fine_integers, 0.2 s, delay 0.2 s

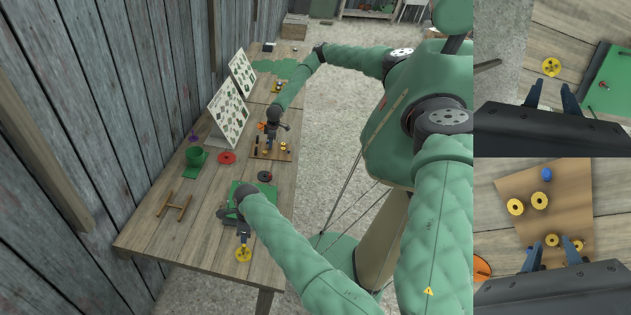R 559 -279 45, -1 0 -100, -9 100 0, 40. L 565 396 140, 0 -1 -100, 9 -100 1, 36. Base. Camera 484 890 944, 17 -73 -66, -97 -24 2
55932,-27923,4466,1460,-31330,-19,3977,56544,39584,14044,31323,1458,26,3611,0,0,0

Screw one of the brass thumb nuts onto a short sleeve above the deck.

55942,-27860,2412,1455,-31335,-35,3977,56571,39574,14034,31321,1458,28,3611,-3,-4,-1
